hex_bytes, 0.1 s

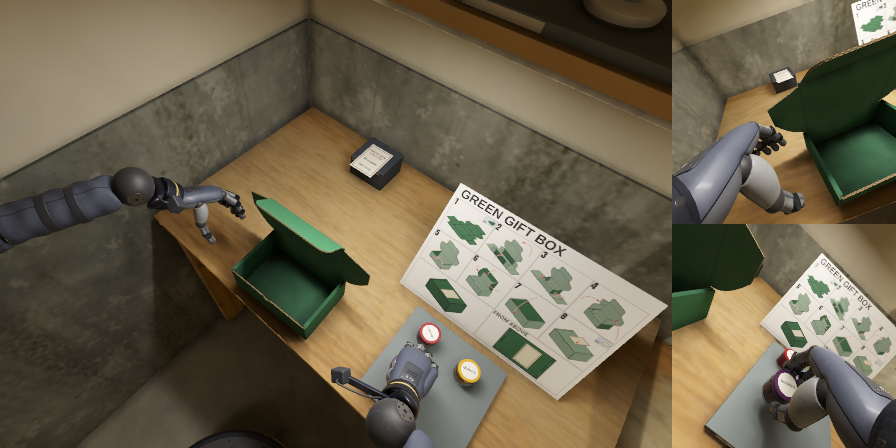R 160 785 176, 8 99 12, 55 -15 83, 40, tips 15 23 124, 21 79 125, 4 77 125, -12 72 122, -27 75 109. L -232 720 478, 28 94 -21, -61 0 -79, 73, tips 15 -3 124, 21 -91 126, 4 -91 125, -13 -91 122, -27 -92 108. Base. Camera 1714, 3 83 56, 100 -3 0

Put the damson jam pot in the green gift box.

9148297837FE80B7A8BBC8008008008008008008008008008008008008008008008008008008008008003C6800800800800800800800800800800800800800800800800800800
